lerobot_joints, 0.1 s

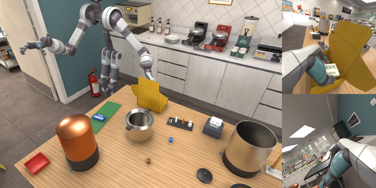R joints 52 4 -29 91 17 -36 72, 866 149 478, 41 87 -27, 88 -31 34, 119, tips 21 -14 152, 30 130 154, 6 130 155. L joints -18 30 53 100 29 -49 71, 347 873 134, 67 0 -74, 0 -100 0, 32, tips 21 -22 153, 22 -93 154, 9 -56 79. Torso joints 555. Base. Camera 1383 1617 1000, -64 -50 -58, -61 79 0
{"right_j1.pos": 52.1, "right_j2.pos": 4.0, "right_j3.pos": -29.0, "right_j4.pos": 90.7, "right_j5.pos": 16.9, "right_j6.pos": -35.7, "right_j7.pos": 72.1, "right_grip.pos": 100, "right_thumb_x.pos": 21.4, "right_thumb_y.pos": -13.6, "right_thumb_z.pos": 151.9, "right_index_x.pos": 29.9, "right_index_y.pos": 129.6, "right_index_z.pos": 153.6, "right_middle_x.pos": 5.8, "right_middle_y.pos": 130.3, "right_middle_z.pos": 154.5, "left_j1.pos": -17.9, "left_j2.pos": 29.7, "left_j3.pos": 52.7, "left_j4.pos": 100.2, "left_j5.pos": 28.9, "left_j6.pos": -48.9, "left_j7.pos": 70.8, "left_grip.pos": 27, "left_thumb_x.pos": 21.3, "left_thumb_y.pos": -21.9, "left_thumb_z.pos": 152.9, "left_index_x.pos": 21.8, "left_index_y.pos": -92.8, "left_index_z.pos": 154.4, "left_middle_x.pos": 8.9, "left_middle_y.pos": -55.6, "left_middle_z.pos": 78.8, "t1.pos": 555.1, "forward.pos": 0.0, "left.pos": 0.0, "turn_left.pos": 0.0}

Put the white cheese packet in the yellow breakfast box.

{"right_j1.pos": 51.9, "right_j2.pos": 4.0, "right_j3.pos": -29.0, "right_j4.pos": 90.6, "right_j5.pos": 17.0, "right_j6.pos": -35.5, "right_j7.pos": 72.1, "right_grip.pos": 100, "right_thumb_x.pos": 21.2, "right_thumb_y.pos": -13.5, "right_thumb_z.pos": 151.9, "right_index_x.pos": 30.0, "right_index_y.pos": 129.5, "right_index_z.pos": 153.6, "right_middle_x.pos": 5.7, "right_middle_y.pos": 130.2, "right_middle_z.pos": 154.5, "left_j1.pos": -15.6, "left_j2.pos": 33.4, "left_j3.pos": 52.7, "left_j4.pos": 92.0, "left_j5.pos": 30.6, "left_j6.pos": -45.5, "left_j7.pos": 69.8, "left_grip.pos": 14, "left_thumb_x.pos": 21.4, "left_thumb_y.pos": -28.7, "left_thumb_z.pos": 152.2, "left_index_x.pos": 22.6, "left_index_y.pos": -85.9, "left_index_z.pos": 153.5, "left_middle_x.pos": 8.9, "left_middle_y.pos": -55.7, "left_middle_z.pos": 78.8, "t1.pos": 555.8, "forward.pos": -0.1, "left.pos": -0.1, "turn_left.pos": 0.0}
